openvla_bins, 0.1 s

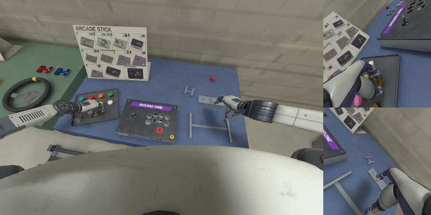R 319 17 631, -1 47 88, -19 -87 46, 95, tips 15 -9 124, 23 101 126, 6 102 126, -10 40 66, -21 39 60. L -406 33 767, 0 47 88, -63 69 -36, 17, tips 15 -31 124, 24 -63 125, 6 -63 125, -10 -41 57, -21 -40 52. Base. Head -3 62. Camera 728, 0 -47 -88

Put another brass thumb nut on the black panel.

128 128 128 128 128 128 252 128 128 128 128 128 128 128 128 128 128 128 128 128 128 128 138 122 117 128 128 128 6 128 128 128 128 128 128 128 128 128 128 128 128 128 128 128 128 128 128 128 128
